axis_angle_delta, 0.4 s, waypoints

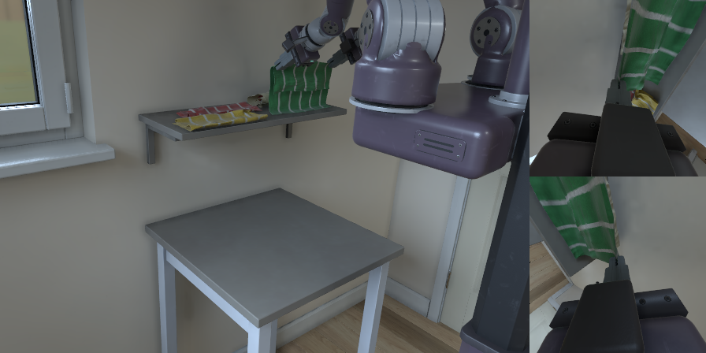R 592 -292 1264, 82 -2 -58, 58 -2 82, 3. L 596 -75 1266, 82 -2 -57, -57 2 -82, 2. Base. Camera -332 803 1407, 70 -63 -35, -66 -75 5

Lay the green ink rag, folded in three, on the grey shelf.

right position: 6.5 0.0 -5.6; rotation: -0.07 -0.93 -0.35 0.2; gripper: 0.0
left position: 6.6 -0.1 -5.5; rotation: -0.13 -0.93 -0.35 0.2; gripper: 0.0
base: 0.0 0.0 0.0
